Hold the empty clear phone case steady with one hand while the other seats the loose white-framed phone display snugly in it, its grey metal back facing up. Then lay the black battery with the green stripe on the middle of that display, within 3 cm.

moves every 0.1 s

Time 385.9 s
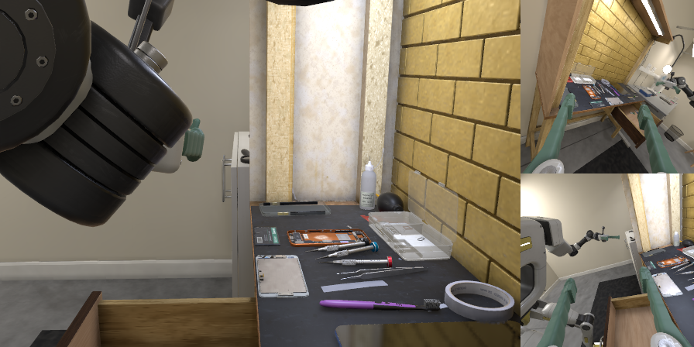C513 R465518368479515596596519519124e415516255 L450532524574513434440470426124e325533543

R500500500500500500460 L500500500500500500460
R502503503500504502460 L504503498501498501460
R506508509500510506460 L510507495502496503460
R510514514499517511460 L518512491504493505460
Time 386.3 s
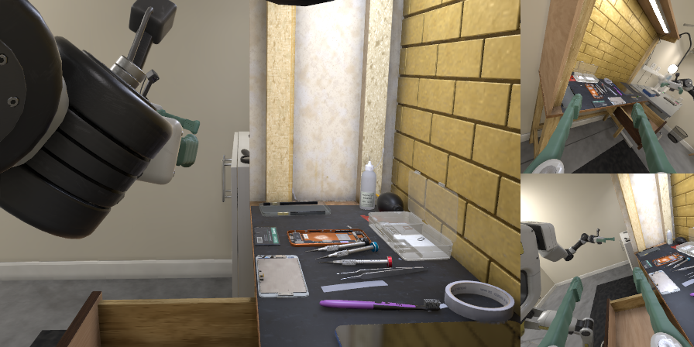C513 R466520370484515598597523512101e413519255 L452534524576515437442470424099e325534542

R514519519499524515465 L525516488506490506460
R517522522500529517500 L528519487507488507460
R518523523500531518500 L529520487507487508460
R517523522500531518500e480527509 L529520487507487508468
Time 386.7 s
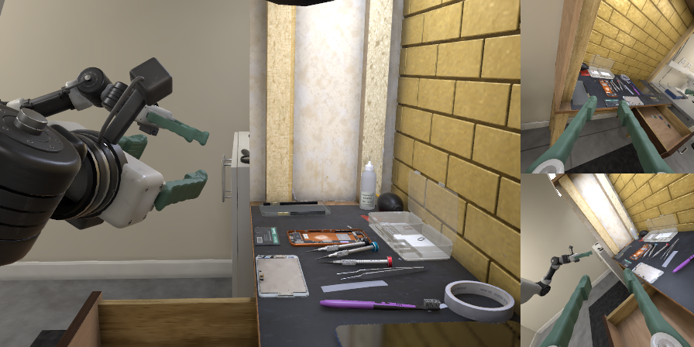C513 R474530380524517595583548470066e402533257 L465542517583531454461473412035e329538540

R517523521499530517500e488524514 L529520487507487508500
R516522520499528517500 L527519487506487507500
R515522520500528516500 L526518488506488507500e526509498
R514523520500528516500 L526518488506489507500
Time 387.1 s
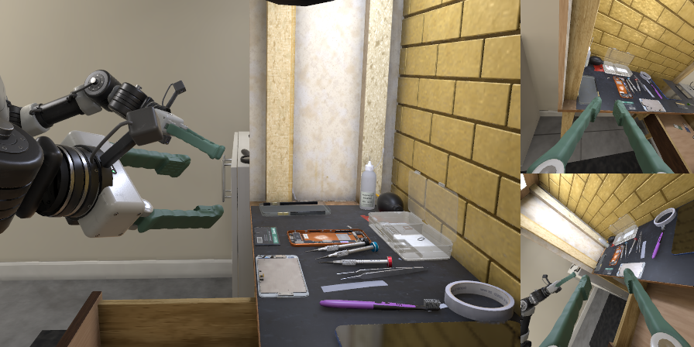C513 R481540389555528579550565442066e399544266 L477551512586543473480479404024e339541540

R515523520500527517500 L527518489507489507500
R515524521500527517500e513524552 L527518490507488507500
R513523523501525515500e516516549 L524517492506490506500
R511522523502523513500e516510544 L522515495504492505500
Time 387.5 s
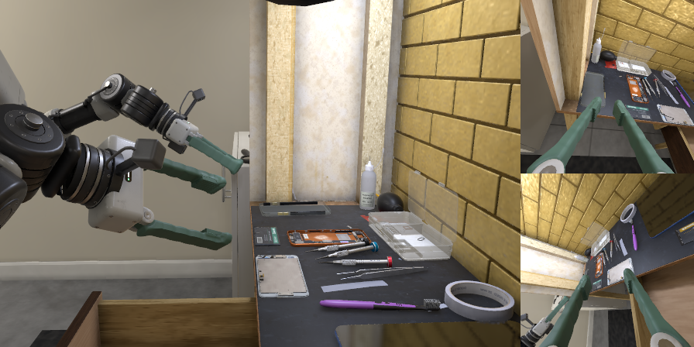C513 R487550398572542555509573432066e404554286 L488558508584553490497487401024e354544538

R510521523502521512500e520503539 L521514497504493505500
R509521524504518511500e529491530 L519513499503494504500
R509521525505516509500 L517512500503495503500
R509520524506515507500 L516511501503495503500
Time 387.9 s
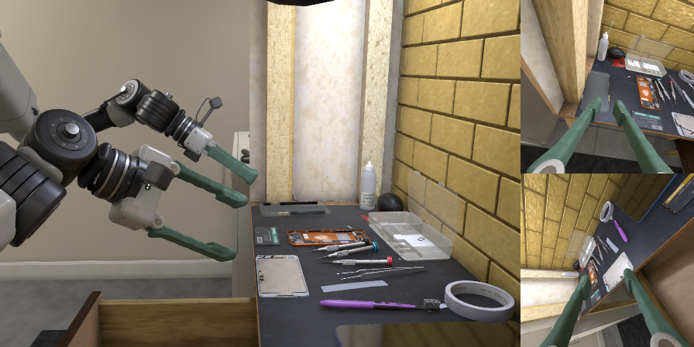C513 R491558407577550539482576437066e415552300 L496563507582558499506491401024e365547534

R508520526506515507500 L517511502502495503500
R511525534509518508500 L521514505502495503500
R513533543513522510500 L526517508503495503500
R514540540514524511500e502498566 L529519510503495503500
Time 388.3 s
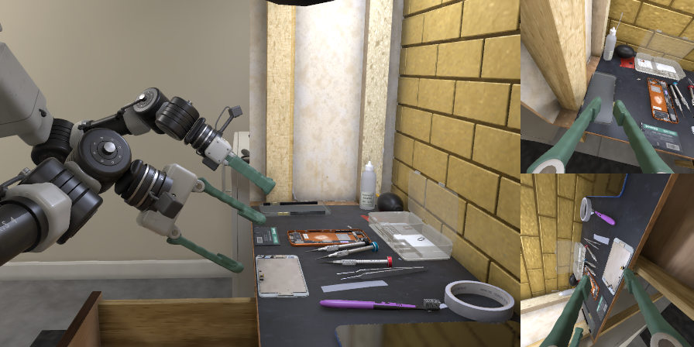C513 R495570422579556526458580457066e425547321 L505569509579561508513495401024e375549529

R513544530514525512500e490504560 L528518510503494503500
R511538516512521510500 L522513507503495503500
R506529505509514507500 L515509504502497502500
R503517500506508504500 L509505503
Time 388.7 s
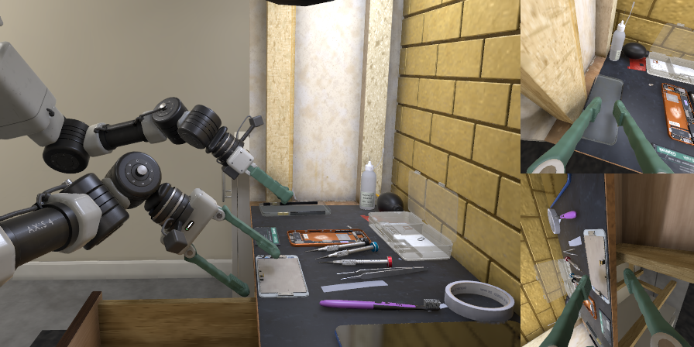C513 R500587430576564512437577488066e420549341 L515576513575565515520500402024e384548525

R501509499
R501503500501501500500 L501500501
hold
hold
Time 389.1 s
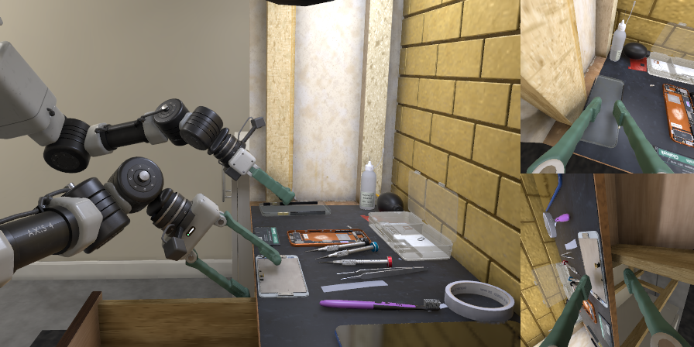C513 R500588430576564511437577491066e419549342 L516576513575564515520500402024e385548525

L503506502500499500500
L506511504
L505512503
L502511501
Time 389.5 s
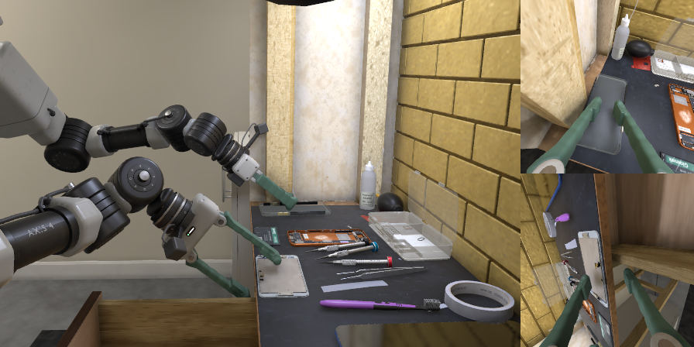C513 R500588430576564511437577491066e419549342 L518580514575564516521500402024e385548525

L500507495501500500500
L501503490e501504494
L502500486
L501501484
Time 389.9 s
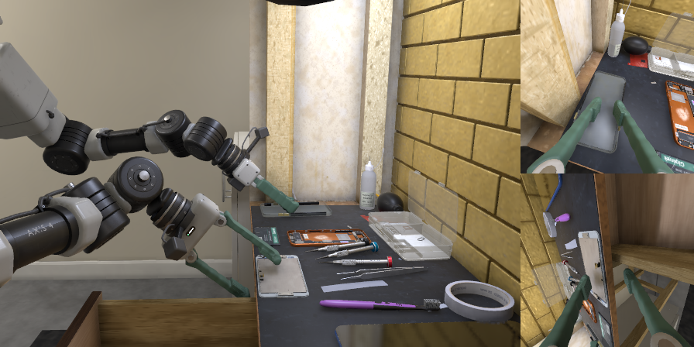C513 R500588430576564511437577491066e419549342 L518581510575564517521500402024e386549523

L501501485
L501499488
L501492494
L498486500
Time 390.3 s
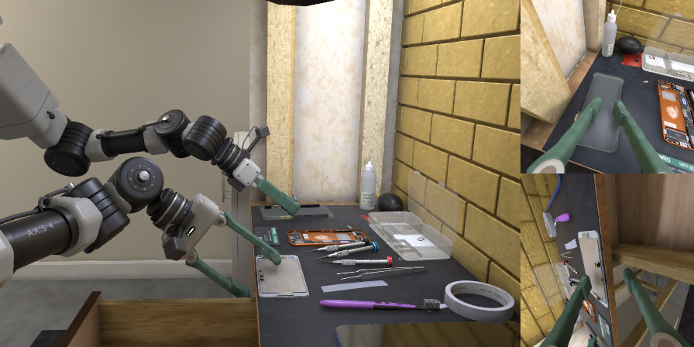C513 R500588430576564511437577491066e419549342 L519579506575564517521501402024e387549522

L490486503
L481489502
L477494501
L478497501e482506502
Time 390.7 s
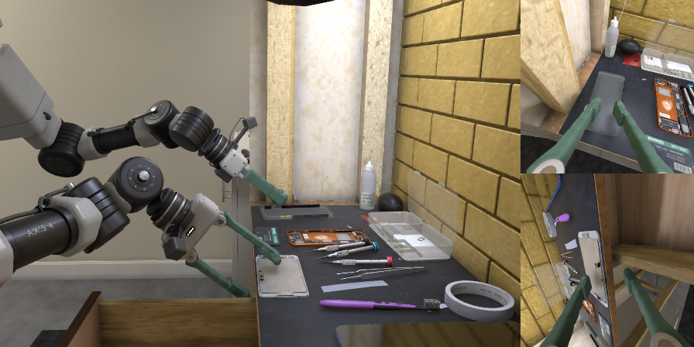C513 R500588430576564511437577491066e419549342 L512575506575564517521500402024e382550524

L483499500
L489499499
L494500500
L498500500
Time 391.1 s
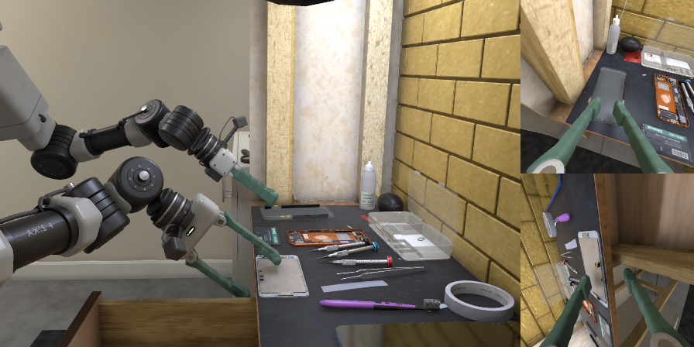C513 R500588430576564511437577491066e419549342 L506575506575564517521500402024e378552524

hold
L500500500
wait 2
R500505500 L500501500500502500540
R501509500500500501500 L500502501499503500540
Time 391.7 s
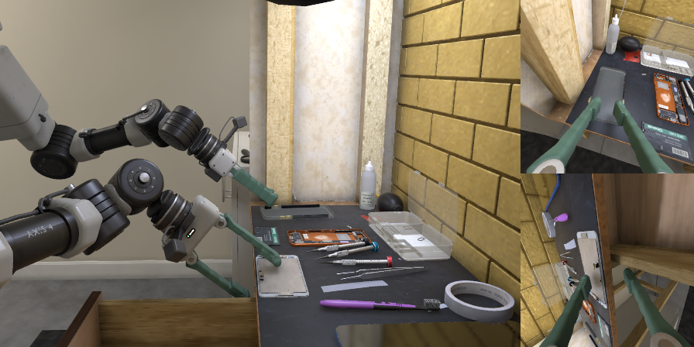C513 R500590430576564511437577491066e419549342 L506575506575564515520500402030e377552524

R500510500 L500503502499504500540
R499507500 L500504501500505500540
R493505499 L501504501500505500540
R486504498 L501504501500504500531
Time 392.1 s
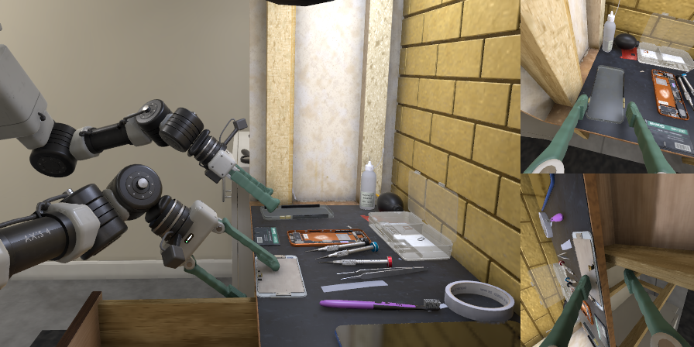C513 R499591430576564512437577491067e418550342 L506577507576564510513500401085e376551526

R482504498 L501503501
R482503498 L501503500
R488499499 L501505500
R496493499499500500500 L501507500
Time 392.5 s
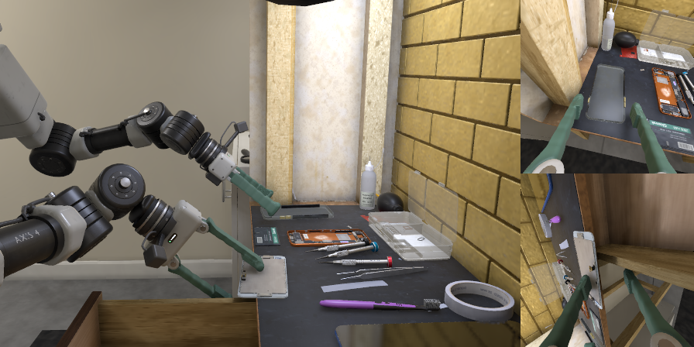C513 R493591430576564512437577491066e419550340 L506578507576564509512500401094e376551526

R500483499502500493500 L501507500
R501477498505501487500 L501507500
R500480497505501487500 L501506500
R501486497504501491500 L501506500
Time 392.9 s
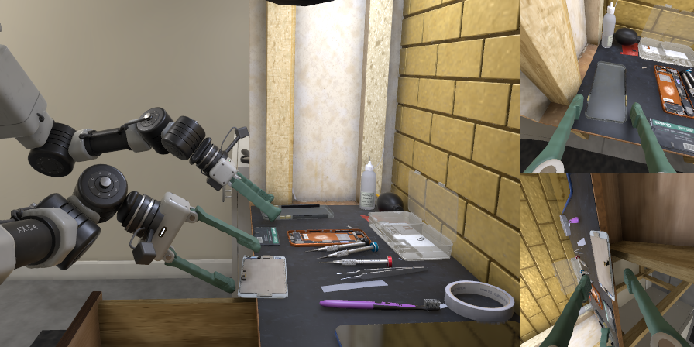C513 R493582429585550514450587496066e427543337 L507581507576564509512500401094e375551526

R501493498502501495500 L501505500
R500497500 L501503500
L501504500
R501500500500500500500
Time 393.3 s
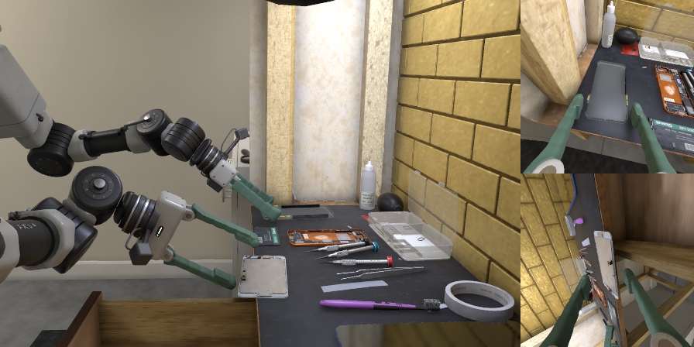C513 R493580428587547514453588498066e429541338 L507582507576564509512500401094e375551526

hold
hold
hold
R504505501500504500460 L501501500500500500490
R508506501500507499460 L501499500500500500490
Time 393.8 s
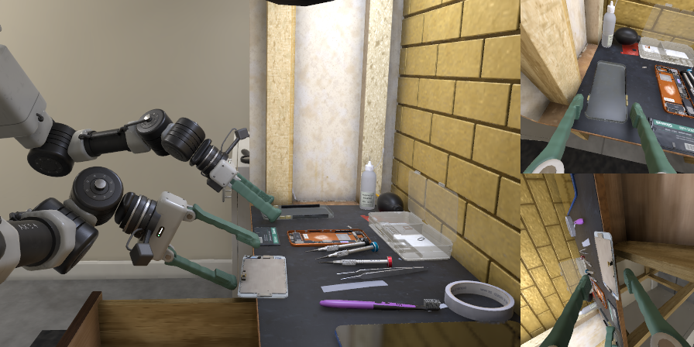C513 R494581428587547513453588499066e428541339 L507582507576564509512500401094e375551526

R507498502500505499460 L500499500500500500490
R504488500 L500499500500500500494
R502487499500500500463
R503491500 L500499500500500500494
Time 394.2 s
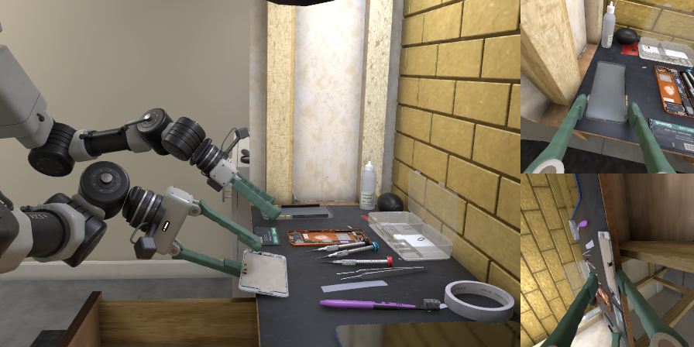C513 R496579429588546509454589501036e430538342 L507582507576564509512500401083e375551526

hold
hold
hold
hold
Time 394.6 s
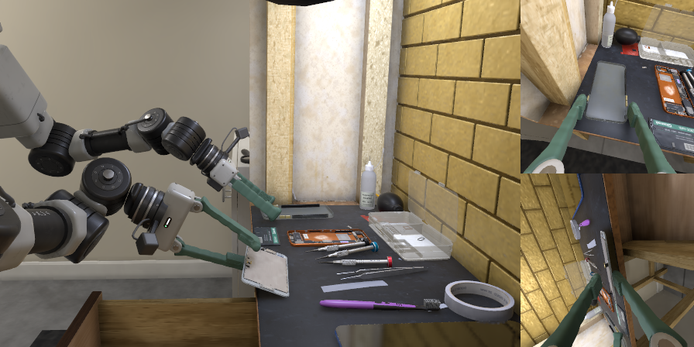C513 R497577429588546509454589501022e430538342 L507582507576564509512500401083e375551526

R500499500
hold
hold
hold
R500500500500500500481 L500500500500500500490
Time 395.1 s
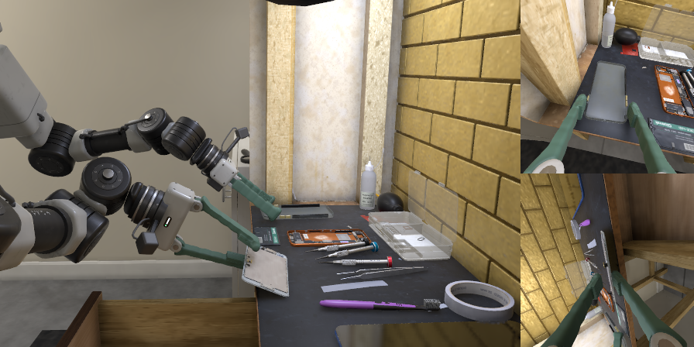C513 R497577429588546509454589501019e430538342 L507582507576564509512500401083e375551526

hold
hold
hold
hold
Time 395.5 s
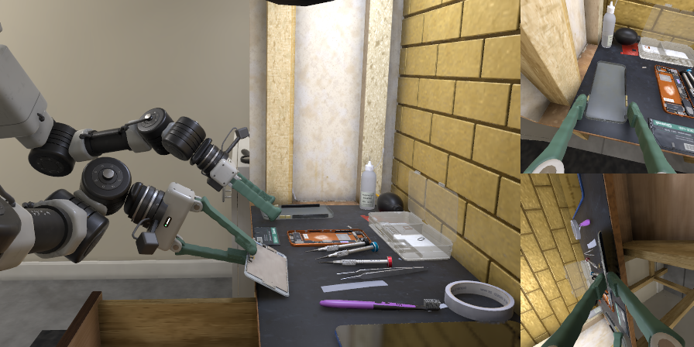C513 R497577429588546509454589501002e430538342 L507582507576564509512500401082e375551526

hold
hold
hold
R500496500500500501500 L500493499
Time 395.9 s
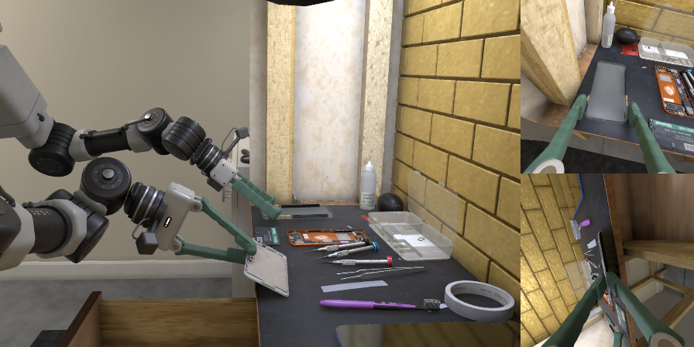C513 R497577429588546509454589501001e430538342 L507582507576564509512500401082e375551526

R500489500500500502500 L500480498500501500500e507500497
R500480498500499505500 L501473489500507500500
R500473496499498507500 L502474473500517500500
R502469492499497509500 L502480464500524501500
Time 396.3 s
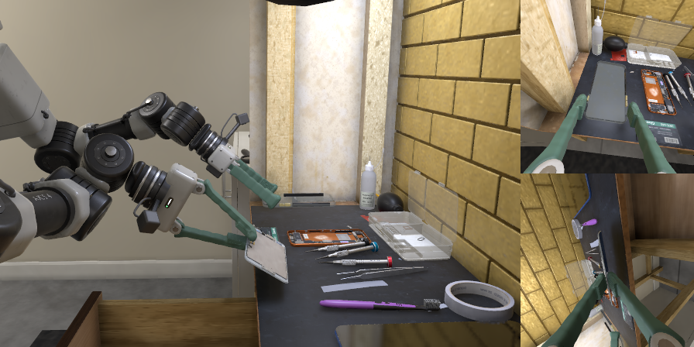C513 R497569428585552510448585500001e432536340 L508572501577564500500500400082e379549526

R503470489500496510500 L501487461499526501500
R504472486500496511500 L500494459499527501500e517491502
R503475485500497511500 L500498459499527500500e518492499
R503479487500498509500 L500499459499527500500e521491497
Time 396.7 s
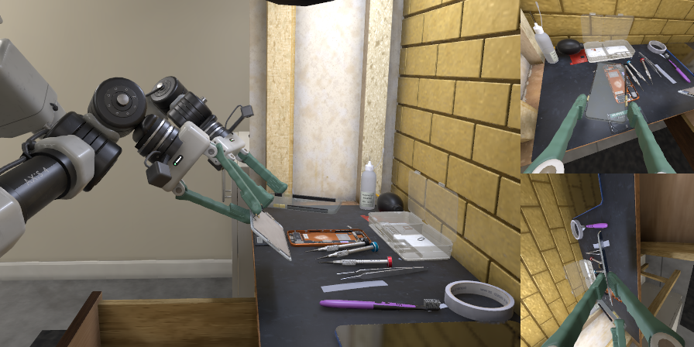C513 R498557422574566514434575496001e428542336 L508568484571564470462500408082e387545527

R503485491500498506500 L500501460500527500500
R502491494499499503500 L500503460500527500500
R501496497 L500504460500526500500
R501498499500500500500 L499504460500526500500e533479494
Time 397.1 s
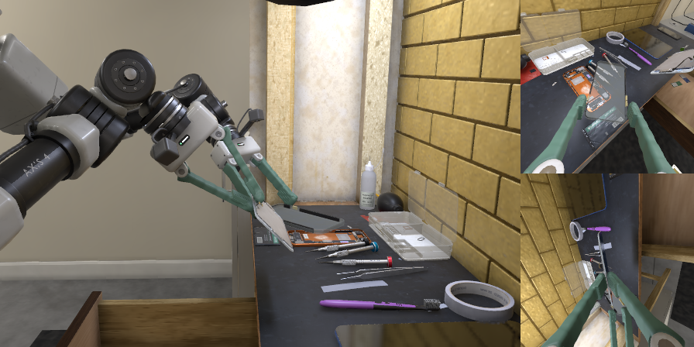C513 R499552419569570515430571494001e427543337 L508569466554564445428500430082e399540524

L499504460500527500500e536471496
L499504462500526500500e540467493
L498505462500526501500e543465485
L499507465500525501500e543464477
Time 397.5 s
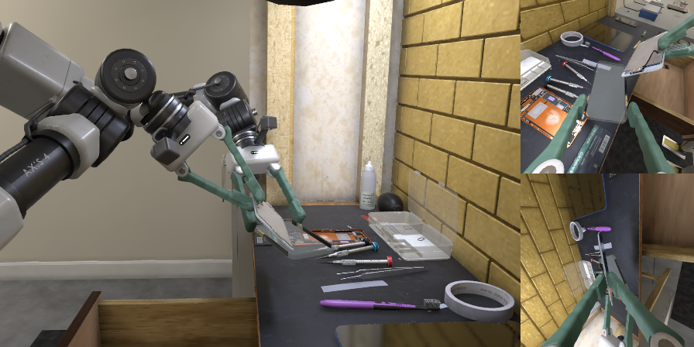C513 R499552419569570516429571494001e426543337 L507571451531564430409500459082e416526520

L499512468500522500500e542465472
L499516473500518500500e536470469
L499519484501511500500e524481475
L500520493501505500500e512491485
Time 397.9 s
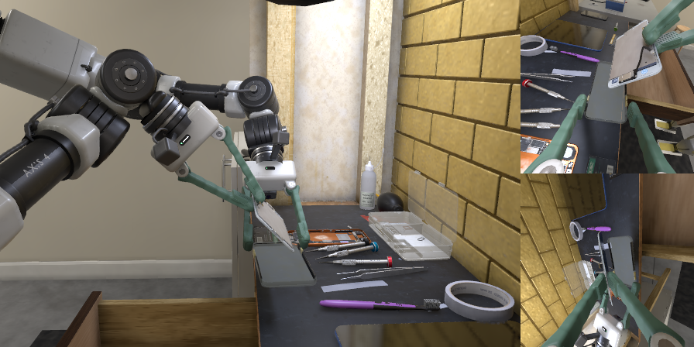C513 R499552419569570516429571494001e426543337 L507578438507564423400499490082e431514508

L500513498500502500500e505496494
L500507500500501500500e502497498
hold
hold
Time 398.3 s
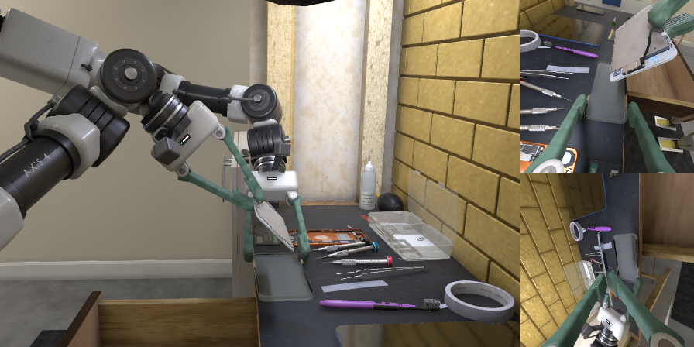C513 R499552419569570516429571495001e426543337 L507581437506564423400500492082e432512506

hold
hold
R502509503
R506518507
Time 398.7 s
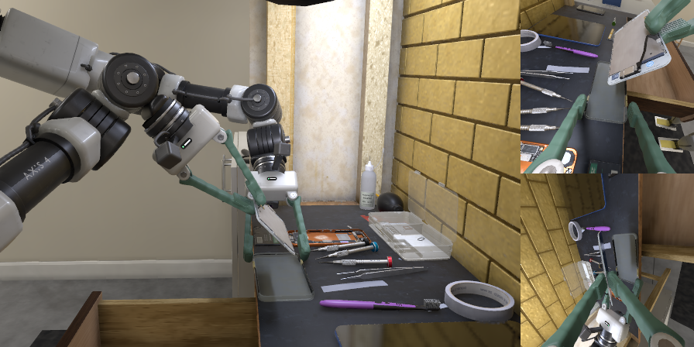C513 R499555420569571515429570494001e426544338 L507582437506564423400500492082e432512506

R509527511
R510531514
R508527511
R506518508
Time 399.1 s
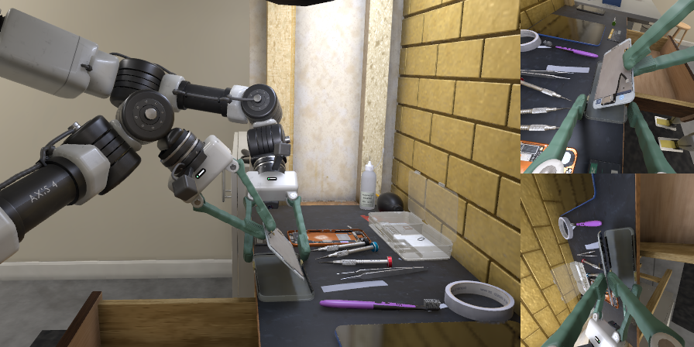C513 R503567425569571515429570494001e420548343 L507582437506564423400500492082e432512506

R504510504
R501504502
hold
hold
hold
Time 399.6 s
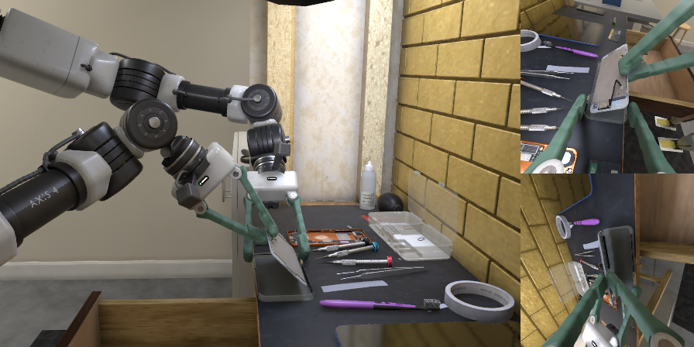C513 R504568426569570516429571495001e418549345 L507582437506564423400500492082e432512506

R503504501
R505507501e493503507
R504508501e493504506
R502507500
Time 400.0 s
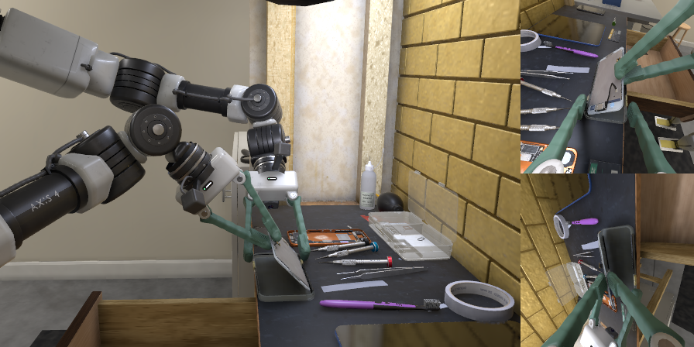C513 R505570426569571516429570494001e416550347 L507582437506564423400500492082e432512506

R502505500
R502504500
hold
hold
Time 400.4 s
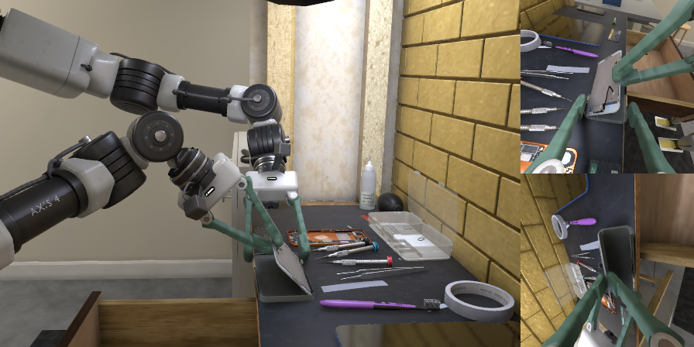C513 R506573426569570516429571494001e415551347 L507582437506564423400500492082e432513506

hold
R500500500500500500510
R500500500500500500507
hold
hold
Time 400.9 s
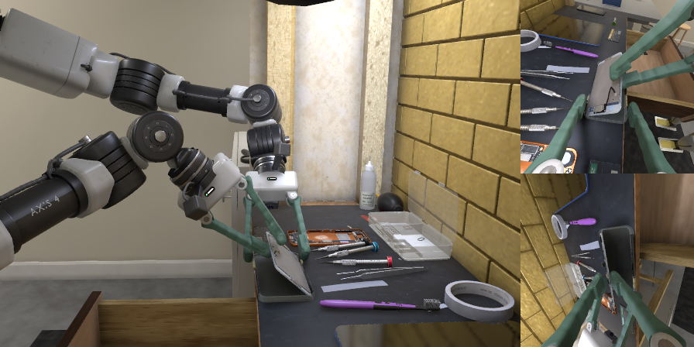C513 R506573426569570516429571494013e415551347 L507582437506564423400500492082e432513506

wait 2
R499500500
R496499500
R493501499
R493507499
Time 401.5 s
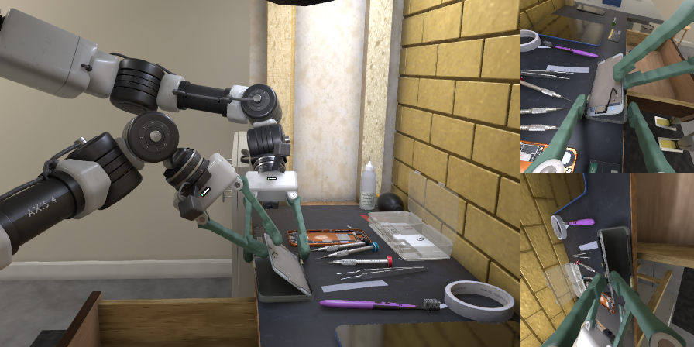C513 R505573426569570516429571494013e416551346 L507582437506564423400500492082e432513506

R493512500
R494514500
R492511499
R489506499
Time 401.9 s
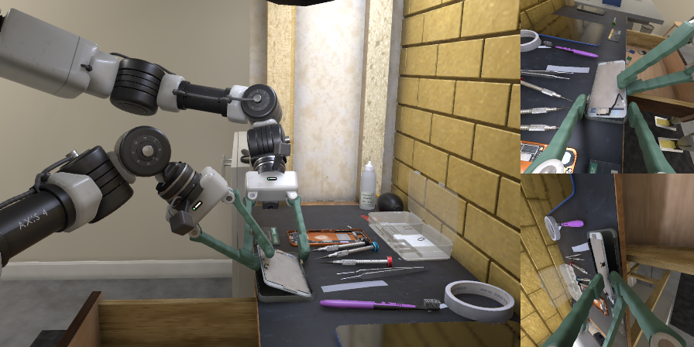C513 R501578426569570516429571494013e413553344 L507582437506564423400500492082e432513506

R488501499
R489500499
R493500499
hold
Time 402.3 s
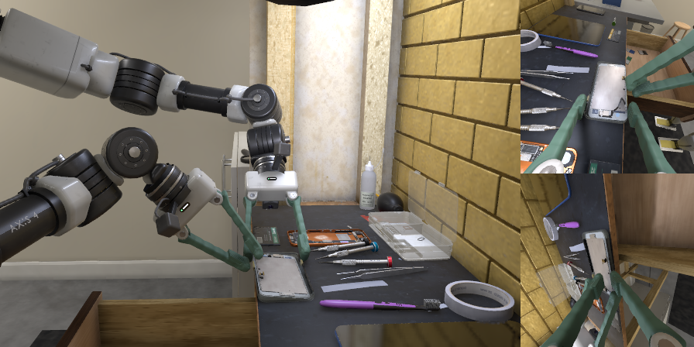C513 R497578425569570516430571494013e414554342 L507582437506564423400500492082e432513506

hold
R505501500
R510502498
R514502499
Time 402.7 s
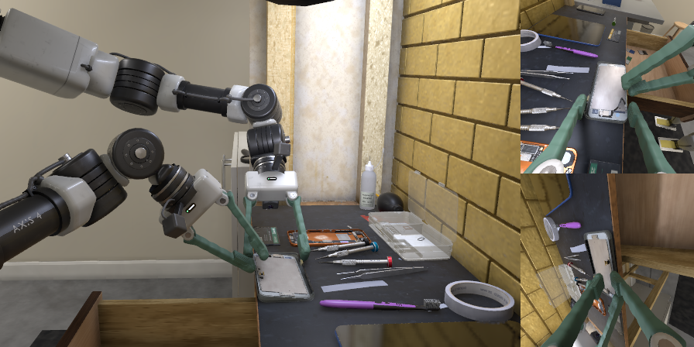C513 R500579425569570516429571494013e413554342 L507582437506564423400500492082e432513506

R516502500
R520503501
R521505501
R515507501
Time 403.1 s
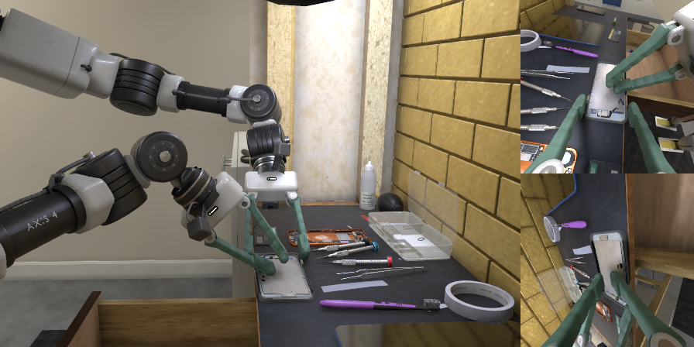C513 R508580426569571516429570494013e413553347 L507582437506564423400500492082e432513506

R506508501
R501508500
R501508499
R501508499
R501506499
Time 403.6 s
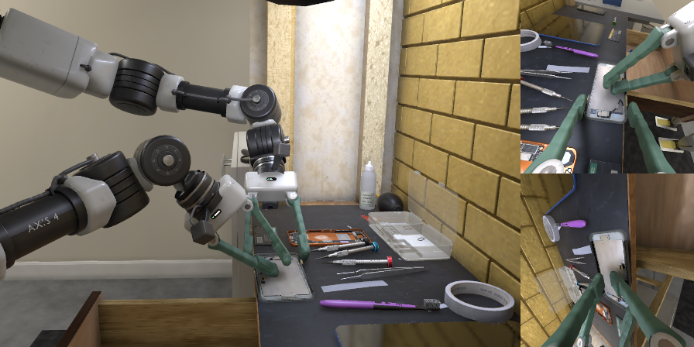C513 R508581426569570516430571494012e412553348 L507582437506564423400500492082e432513506

R500497499
R498487499
R490478499 L500499500
R483477499
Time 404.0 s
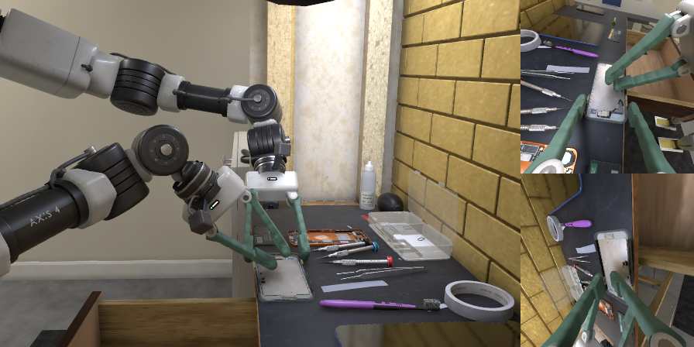C513 R507576425569570516429571494013e414552346 L507582437506564423400500492082e432513506

R487486499
hold
hold
hold
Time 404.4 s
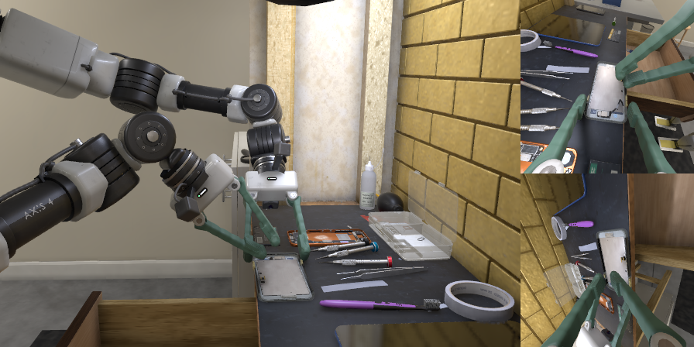C513 R504573425569570516429571494013e416552344 L507582437506564423400500492082e432513506

R496496491500499500500 L500500500500500500514
R493492479500497500500
R490490466500495500500
R487488458500494500500 L499497499
